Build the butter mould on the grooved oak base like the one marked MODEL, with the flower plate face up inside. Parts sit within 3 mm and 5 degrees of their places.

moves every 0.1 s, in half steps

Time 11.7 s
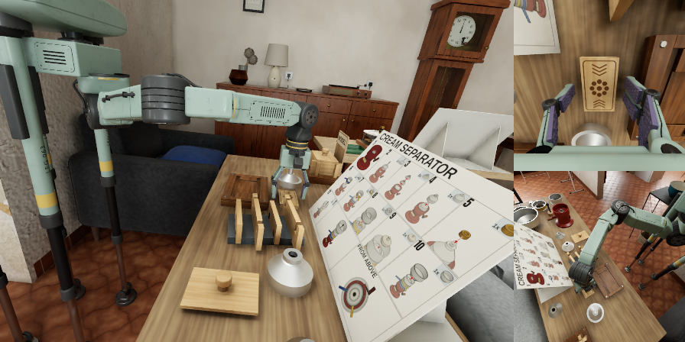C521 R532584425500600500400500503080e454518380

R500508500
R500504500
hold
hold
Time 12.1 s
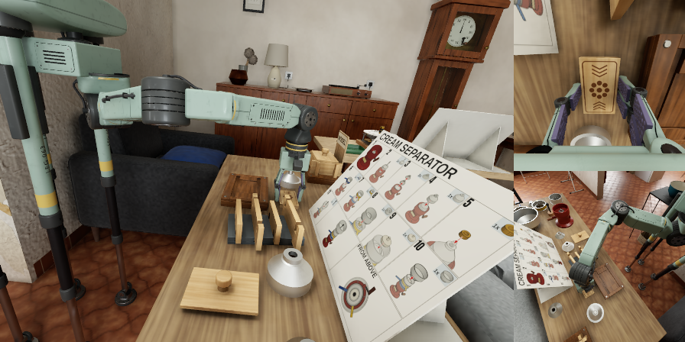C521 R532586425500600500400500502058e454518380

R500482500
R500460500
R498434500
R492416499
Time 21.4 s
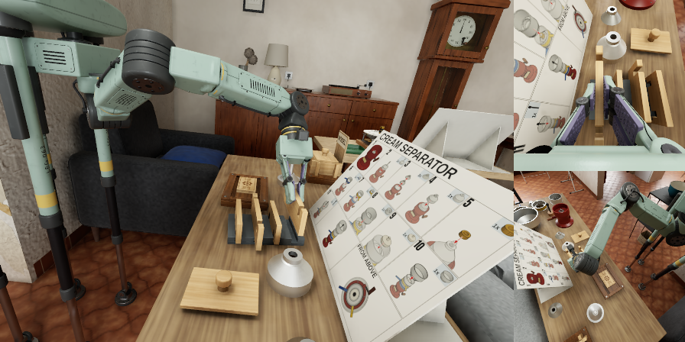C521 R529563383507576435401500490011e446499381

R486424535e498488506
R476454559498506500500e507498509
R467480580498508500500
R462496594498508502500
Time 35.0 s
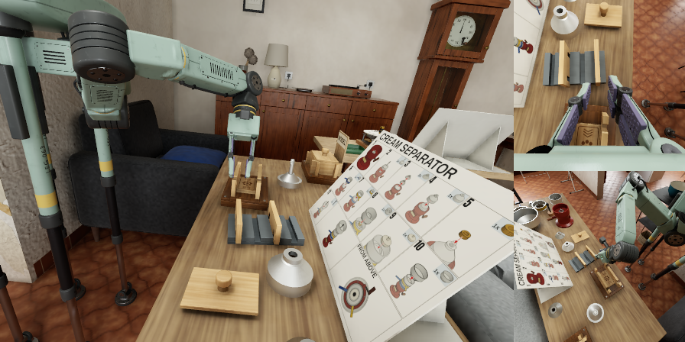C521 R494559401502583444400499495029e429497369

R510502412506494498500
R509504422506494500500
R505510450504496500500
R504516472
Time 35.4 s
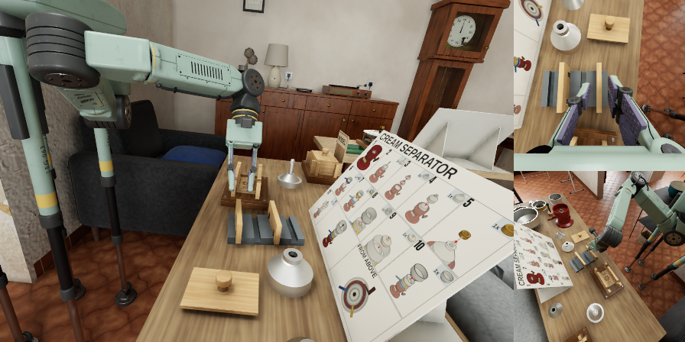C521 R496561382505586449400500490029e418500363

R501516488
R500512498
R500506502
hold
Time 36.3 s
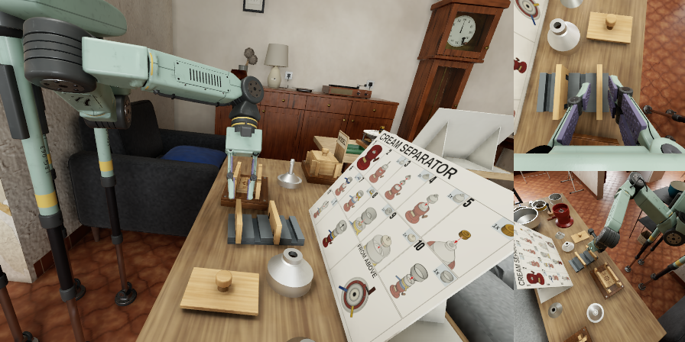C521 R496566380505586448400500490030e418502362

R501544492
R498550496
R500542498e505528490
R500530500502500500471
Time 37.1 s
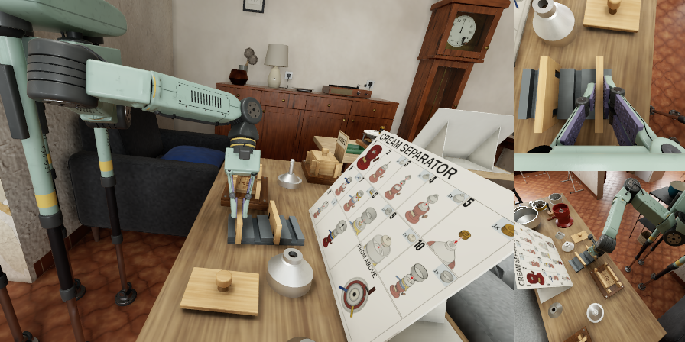C521 R496577379505586449400500490012e420509360

hold
hold
hold
R500482500
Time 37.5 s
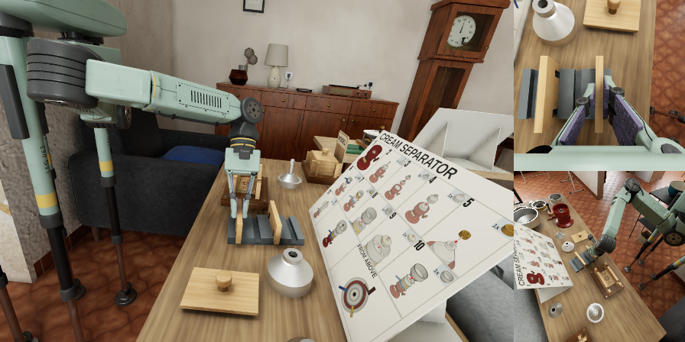C521 R496577379505586449400500490011e420509360

R500458500
R500430500
R500414502500498500500
R501418514498496500500
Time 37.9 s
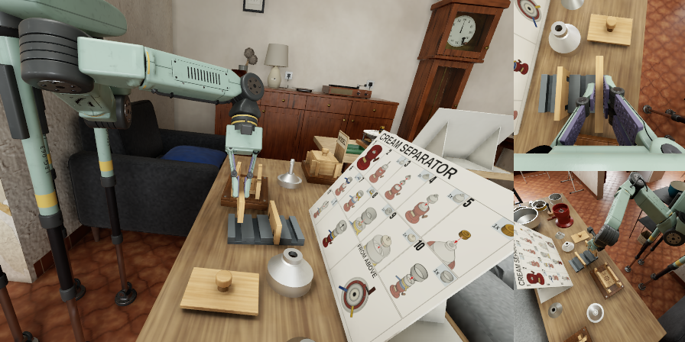C521 R496563379505586449401500490011e417503361

R502430528498492500500
R502456536500480500500
R503474540500468500500
R503490546500464500500
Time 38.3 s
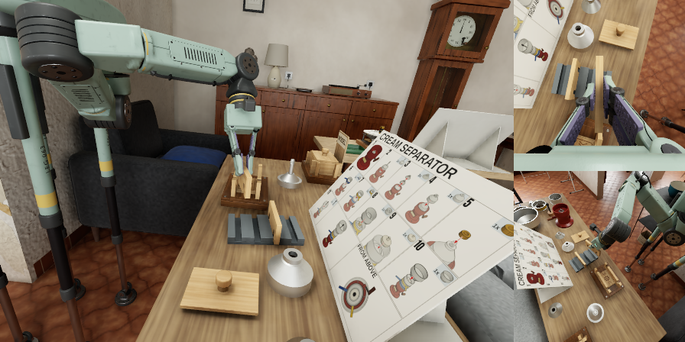C521 R497552388515586450404500471011e416497363

R502496554500462500500
R504498556500462500500
R504498560502462500500
R504500562502462500500
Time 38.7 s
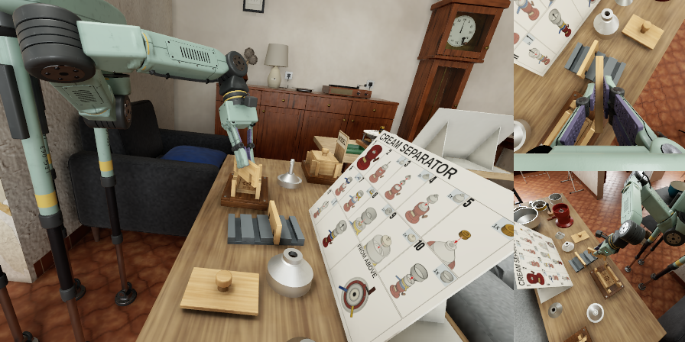C521 R497551401528586457416500446011e416498363

R504500560500462500500
R504500558500462500500
R504498558500462500500e514518497
R502498560500462500500e527542492
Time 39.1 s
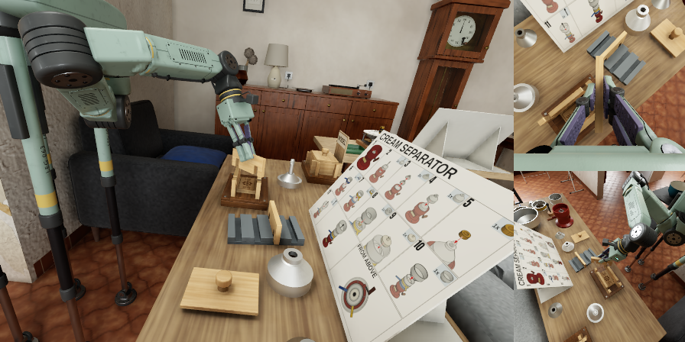C521 R498551414540585466436500423011e418500363

R502500560502464500500e529546492
R504502558502464502500e524530498
R504498560500462500500e520516501
R502498560500462500500
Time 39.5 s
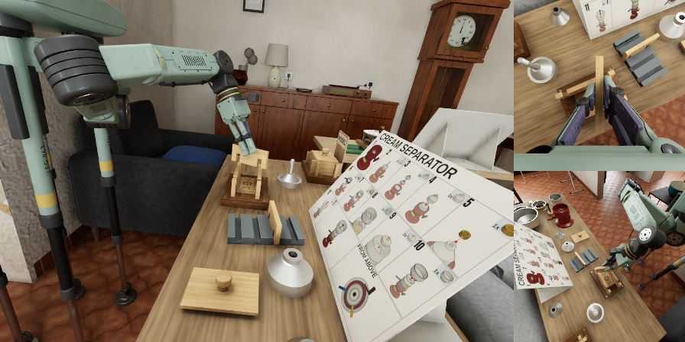C521 R499551426546586477456500410011e424507362

R502498560500462500500
R502500558500462500500
R502500560502462500500
R502500552502468500500
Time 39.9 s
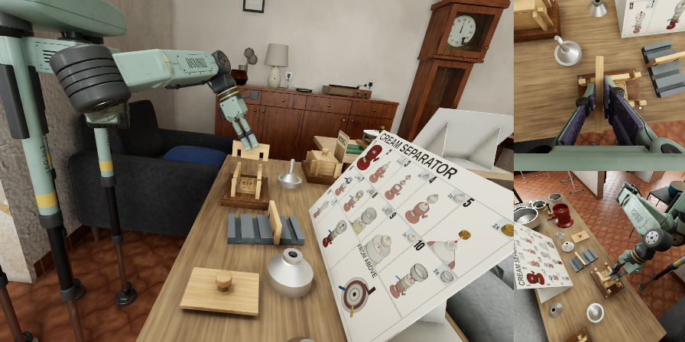C521 R499551441551586493487500401011e429510364

R501504540500474500500
R500516524500484500500
R499524510
R500522502
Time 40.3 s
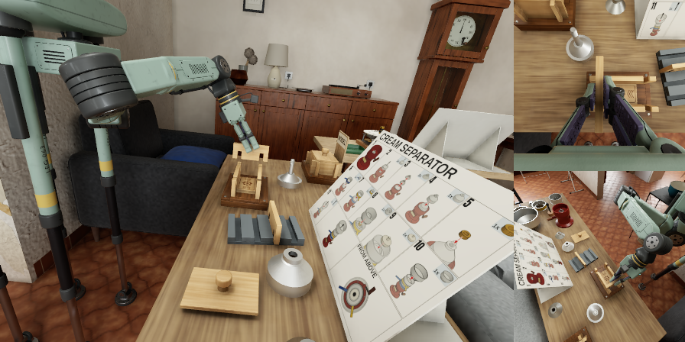C521 R499554445551586498497500400011e432512364

R500514500
hold
hold
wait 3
R500510500500498500500
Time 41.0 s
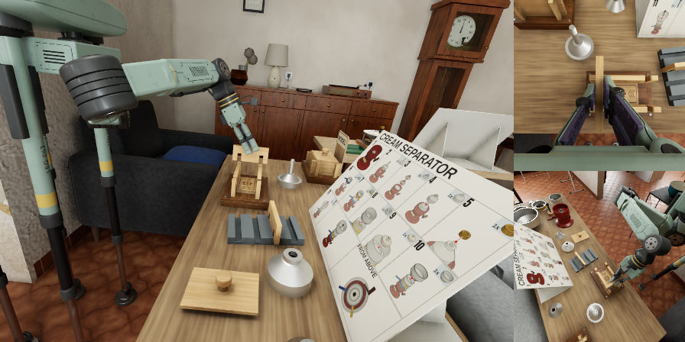C521 R499556445551586498497500400011e432513364

R502522500
R502526498
R498526500
R498526500
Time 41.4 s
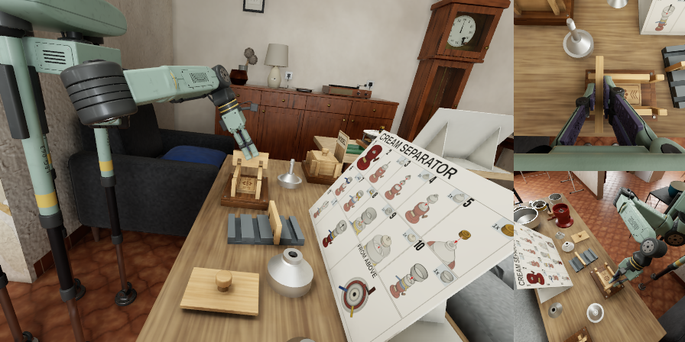C521 R500560445551586499497500400011e432515363

R500526500
R500522500
R500520500
R500520500
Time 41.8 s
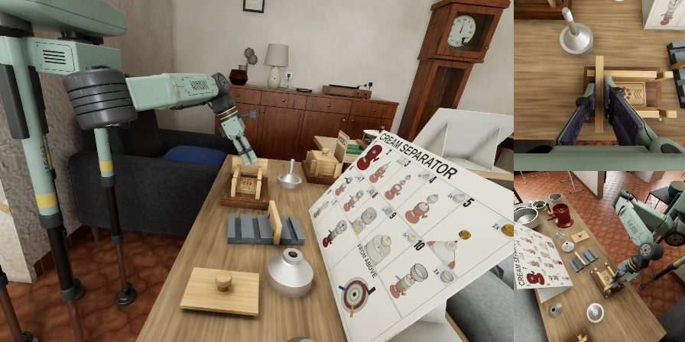C521 R500566445551586499498500400011e432518363

R500522500
R500522500
R500520500
R500514500
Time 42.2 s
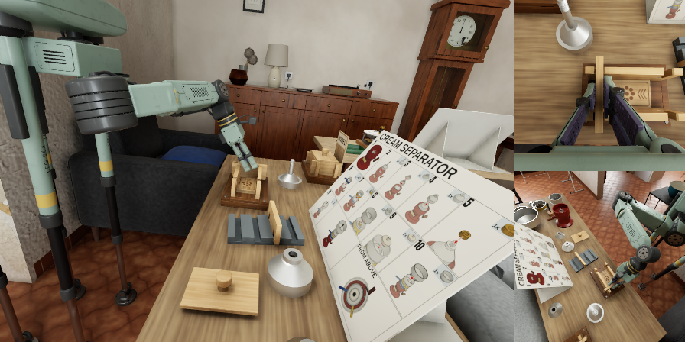C521 R500571445551586499497500400011e433520363

R500510500
hold
hold
R500502500500500500515
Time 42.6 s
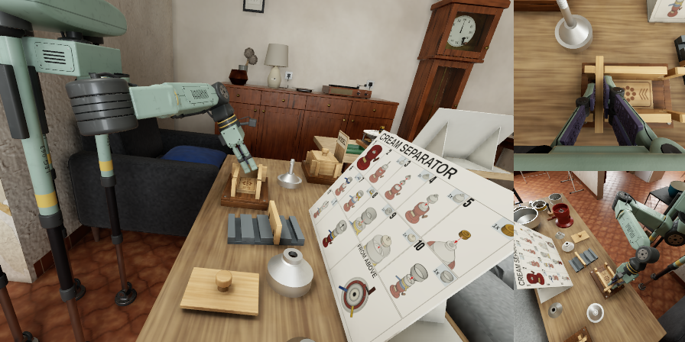C521 R500572445551586499498500400011e433520363

hold
R500500500
hold
hold
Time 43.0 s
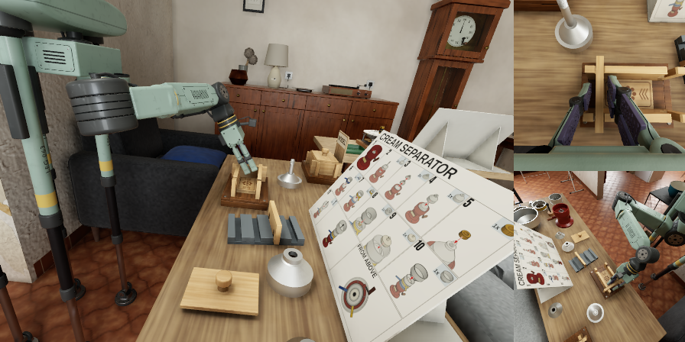C521 R500572445551586499498500400026e433520363

hold
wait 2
R498482500
R500460500
R502446496
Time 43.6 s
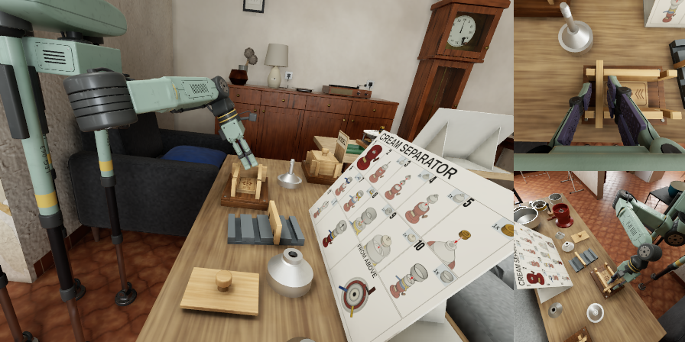C521 R500566445551586499498500400026e432518363

R503444488500504500500
R506462476500514500500
R512482467500524500500
R515496455500534500500
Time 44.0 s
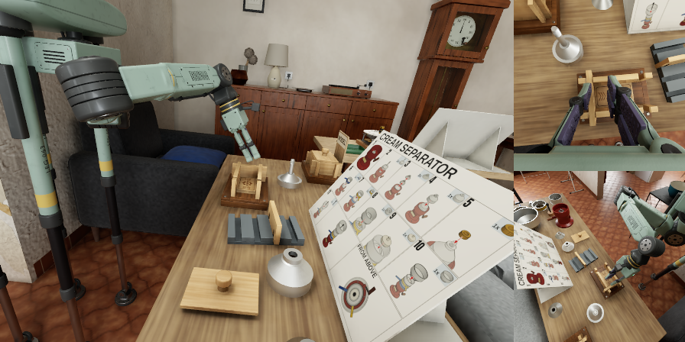C521 R501559439551586492484500401026e430514363

R516500447500538500500
R518502441500538500500
R518502443500538500500
R516502445500538500500
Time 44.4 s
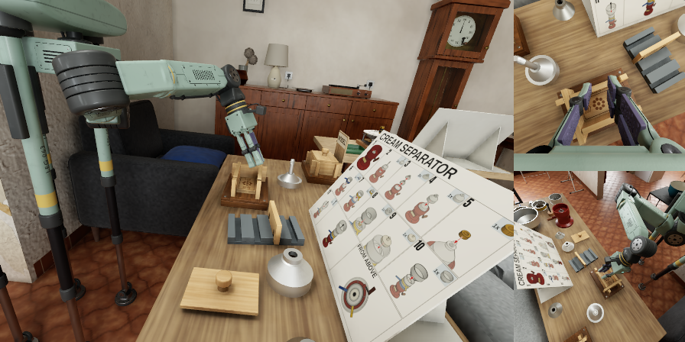C521 R505559427546586478456501410026e429511363

R518500443498538500500
R518500441498538500500
R516500445500538500500
R516502445500538500500
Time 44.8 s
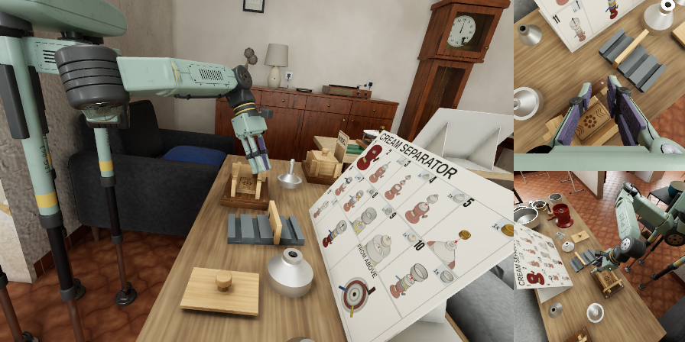C521 R509560414538586466432500426026e429509364

R516502443498538500500
R516500443498538500500
R516500443498538500500
R518500443500538500500
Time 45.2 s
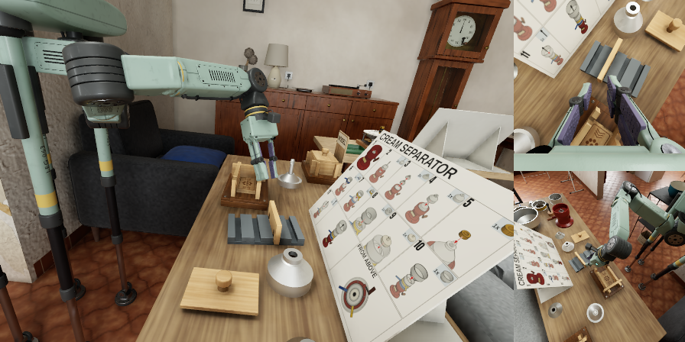C521 R512560401526586456414500449026e431508365

R518500447500538498500e514508505
R516502445498538500500
R516502445498538500503
R515500449500536498500
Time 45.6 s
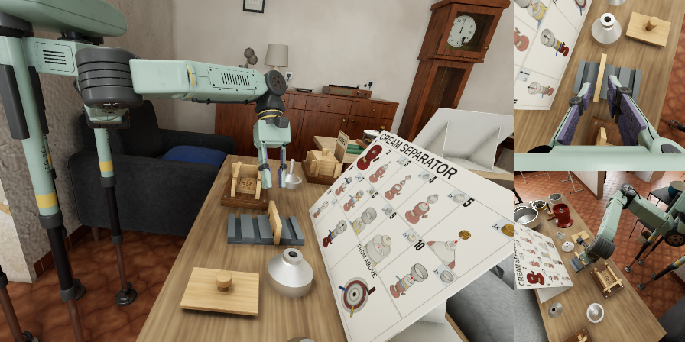C521 R516560389512586450403500476029e435509367

R511504455500532500500
R508510468498522500500
R505516480498512500500
R503514492
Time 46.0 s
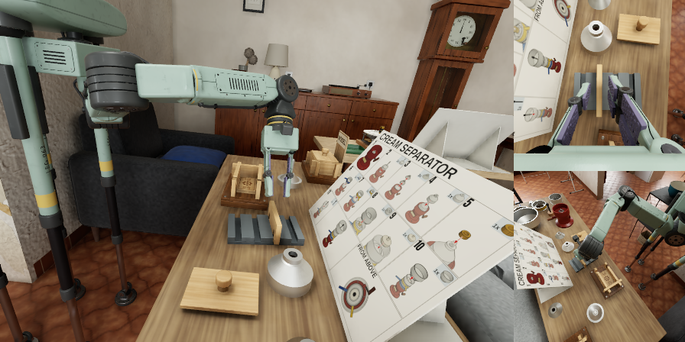C521 R518563383505586449400500490029e437511368

R502510498
R500506500
hold
hold
hold
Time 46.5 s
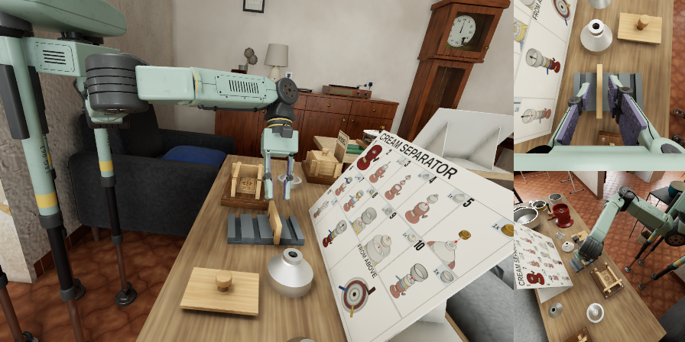C521 R518564383505586449401500490029e437511368

hold
R500514496
R501530490
R501546490
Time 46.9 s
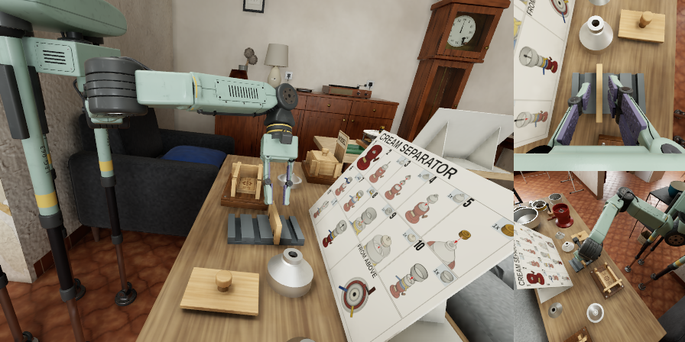C521 R518568381505586449401500490029e437513367

R500552496
R498544500
R500528500500500500471
R500516500
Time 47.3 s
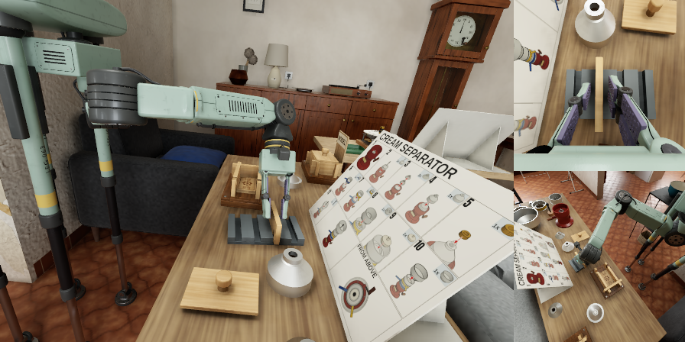C521 R518576381505586449401500490027e437517366

R500508500
R500504500
hold
hold
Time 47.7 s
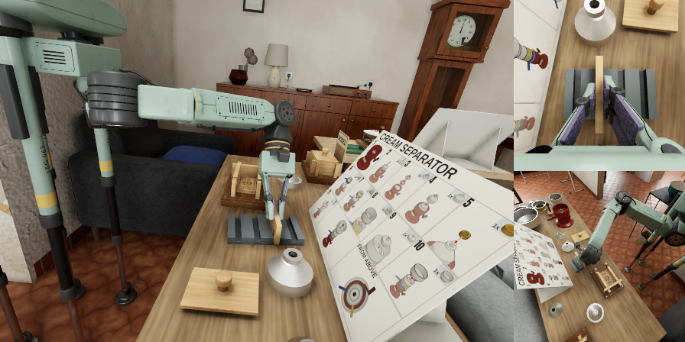C521 R518577381505586449401500490012e438518366

hold
hold
R500482500
R500458500
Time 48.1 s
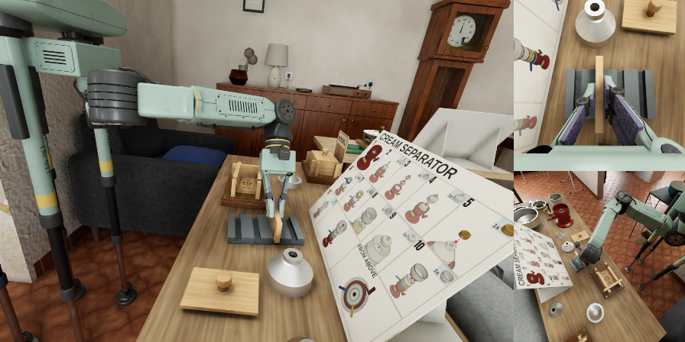C521 R518574381505586449401500490011e437517366

R500430500
R498412502
R493418512500496500500
R489432519500490500500
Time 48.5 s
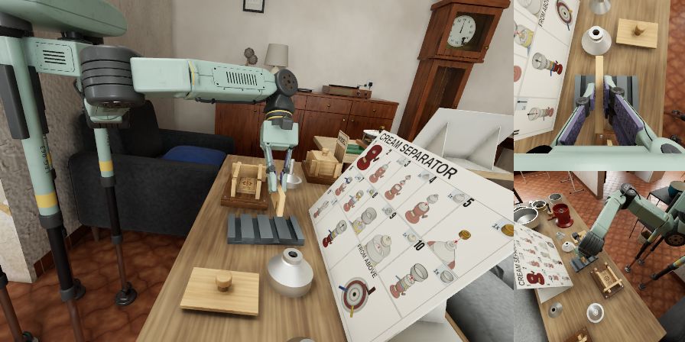C521 R517557383507586449401500488011e436509368

R489458521500480500500
R489478521500470500500
R489488521500464500500
R488492525500462500500
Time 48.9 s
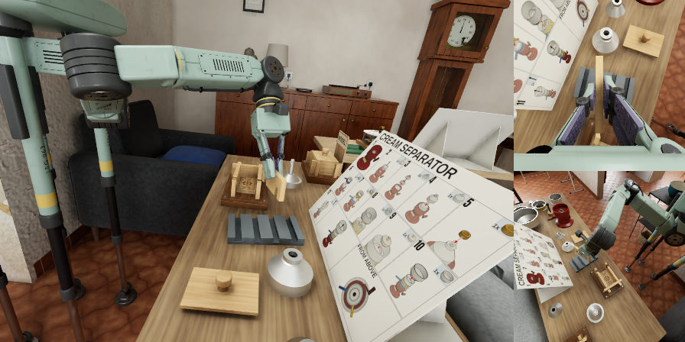C521 R514552388518586452406500465011e430505366

R486496529500462500500
R484498529500462500500
R482498531500462500500
R482498531502464502500e473516482
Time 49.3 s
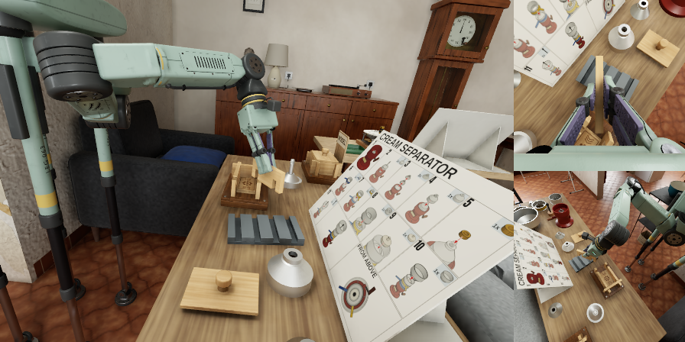C521 R510552395532585459420500439011e423506362

R484500533502462502500
R484500533500462500500
R482498531500464500500
R482498531502464500500
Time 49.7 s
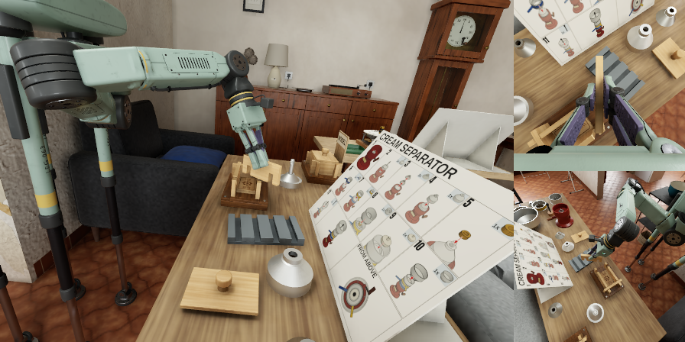C521 R507551402542586469441500419011e417509359

R484500531502462500500
R484500533500462500500
R482500533500464500500
R482500533500462500500
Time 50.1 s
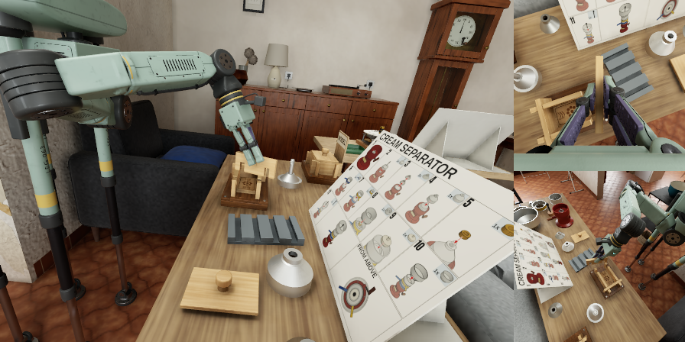C521 R503551409549585482466500406011e412514356

R482500531500462500500
R484500531500464500500
R486500527502468502500
R489504521502472502500
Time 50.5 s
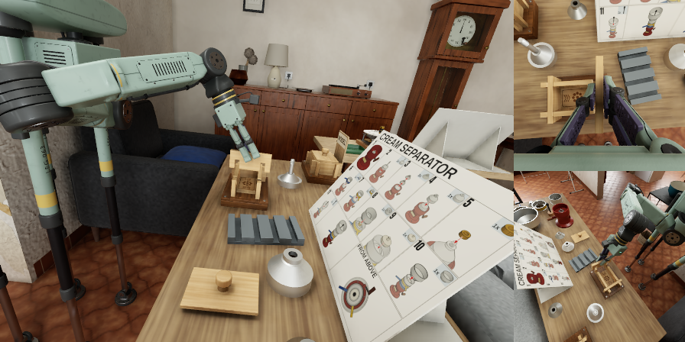C521 R499551415551586496492500400011e408519354

R491516513500484500500
R495524508500494500500
R500522502
R500514500
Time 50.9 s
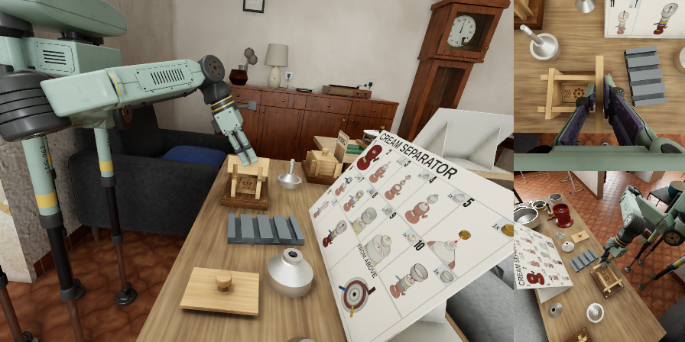C521 R499556417551586499497500400011e407522353

hold
hold
R500500500
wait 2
R500510498
R500520498500500498500
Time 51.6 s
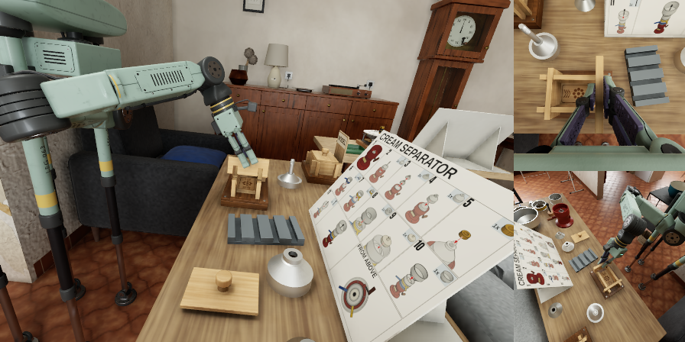C521 R499557417551586498497500400011e407523353

R500524500
R500524500
R500526500
R500524500
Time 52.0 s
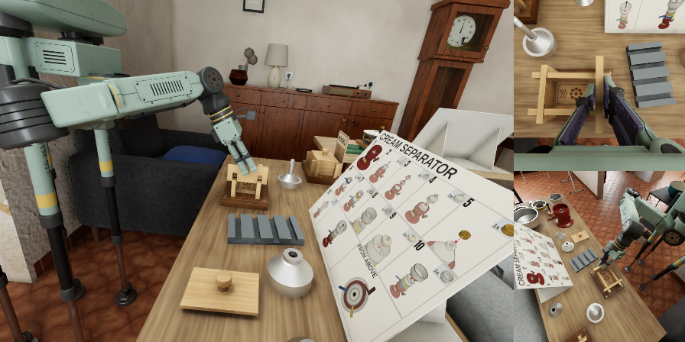C521 R499563417552585499497500400011e406526352

R500522500
R500520500
R500522500
R500522500
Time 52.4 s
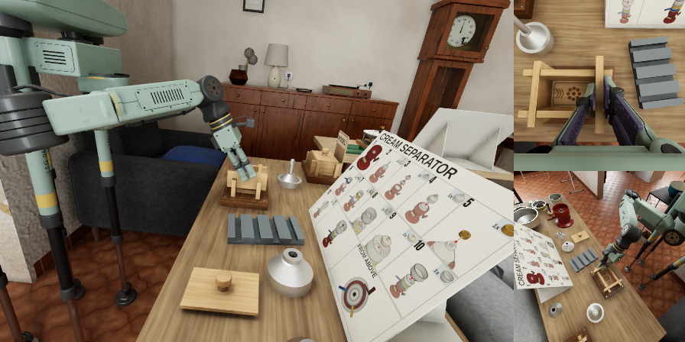C521 R499568417552585499497500400011e406529352

R500520500
R498520500
R500514500
R500510500
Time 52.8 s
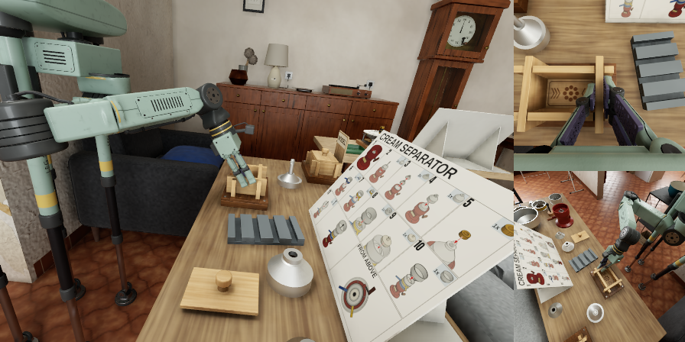C521 R499572416552585499497500400011e406531352

hold
hold
R500502500500500500515
hold
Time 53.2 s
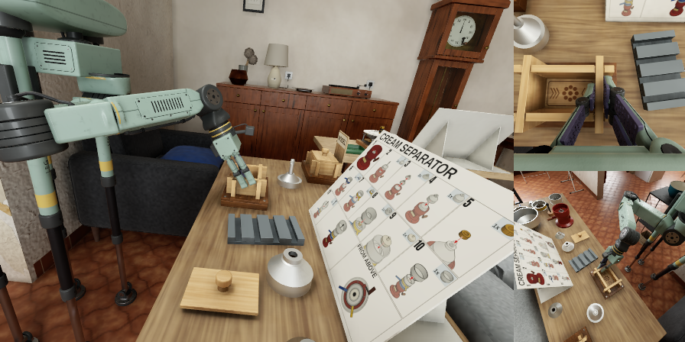C521 R499572416552586499497500400014e406531352

R500500500
hold
hold
hold
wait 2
